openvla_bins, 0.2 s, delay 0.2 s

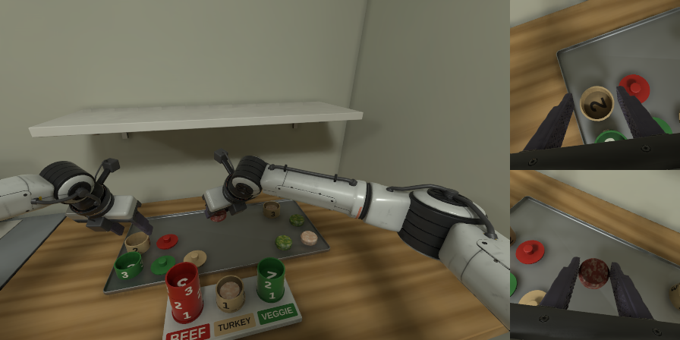R -109 117 636, -39 41 82, 83 -23 51, 48. L -332 164 598, -1 55 83, 100 0 2, 68. Base. Camera 467, 0 -91 -41

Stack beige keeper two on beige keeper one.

122 130 93 128 116 123 86 128 128 128 128 128 128 136 128 128 128
